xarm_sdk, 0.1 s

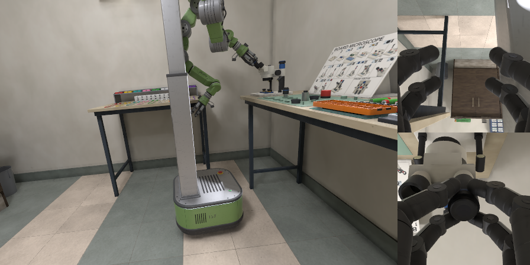R 437 152 1056, 72 -5 -69, 7 100 0, 5, tips 20 -10 146, 18 11 146, -18 10 146, -18 -10 146. L -12 205 732, -67 8 -74, -11 -99 0, 50, tips 18 33 147, 18 -33 147, -18 -33 147, -18 33 147. Base. Camera -150 -1167 943, 11 96 -26, 99 -14 -8
right.set_servo_cartesian([437.1, 151.9, 1056.2, -179.8, 46.4, 176.4])
right.set_gripper_position(36)
right.move_thumb(20.0, -9.9, 145.6)
right.move_index(18.4, 11.5, 146.1)
right.move_middle(-18.4, 9.8, 145.5)
right.move_ring(-18.4, -10.2, 145.8)
left.set_servo_cartesian([-12.1, 205.2, 731.7, -179.7, 42.2, -6.0])
left.set_gripper_position(336)
left.move_thumb(18.4, 33.0, 146.5)
left.move_index(18.4, -32.8, 146.9)
left.move_middle(-18.4, -32.8, 146.9)
left.move_ring(-18.4, 32.8, 146.9)
base.move(0.0, 0.0, 0.0)

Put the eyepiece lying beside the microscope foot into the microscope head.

right.set_servo_cartesian([437.5, 151.7, 1055.4, -179.8, 46.4, 176.5])
right.set_gripper_position(56)
right.move_thumb(19.6, -11.6, 145.5)
right.move_index(18.4, 12.0, 145.9)
right.move_middle(-18.4, 12.0, 145.5)
right.move_ring(-18.4, -12.6, 145.9)
left.set_servo_cartesian([-12.1, 205.2, 731.7, -179.8, 42.2, -6.0])
left.set_gripper_position(338)
left.move_thumb(18.4, 32.9, 146.5)
left.move_index(18.4, -33.1, 147.0)
left.move_middle(-18.4, -33.1, 147.0)
left.move_ring(-18.4, 33.1, 147.0)
base.move(0.1, 0.0, 0.0)
